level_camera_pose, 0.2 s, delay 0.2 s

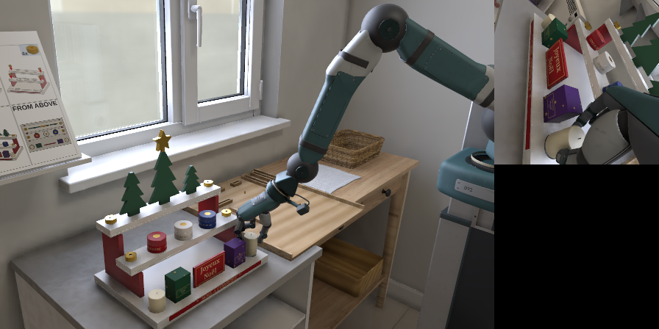R 29 568 979, -3 98 18, -99 -1 -11, 18, tips 16 24 125, 15 69 125, 7 45 62. Base. Camera 1439, 1 35 94, 100 -3 0
R507642495497598518401499489018t500500500i500500500m500500500 B500500500

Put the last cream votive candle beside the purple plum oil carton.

R507644495499598518401500489003t501512498i502487497
